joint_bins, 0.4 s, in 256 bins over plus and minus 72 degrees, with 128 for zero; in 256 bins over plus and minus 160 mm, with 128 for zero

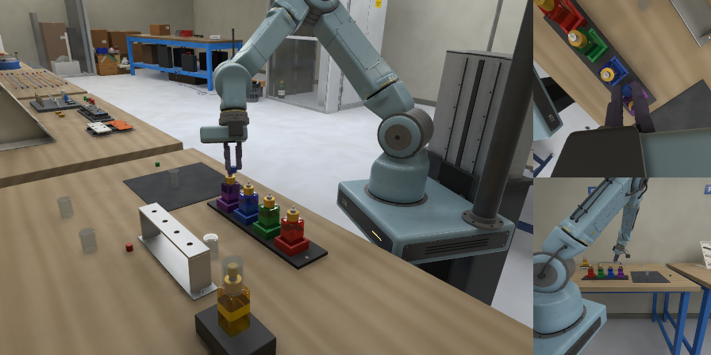R joints 51 39 61 115 -24 46 -86, 507 31 137, 4 44 -90, 100 -8 1, 12. Torso joints 518. Base. Camera 637 818 448, -23 -89 -40, -97 24 2

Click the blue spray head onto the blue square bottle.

128 127 133 136 127 125 129 27 128 128 128 128
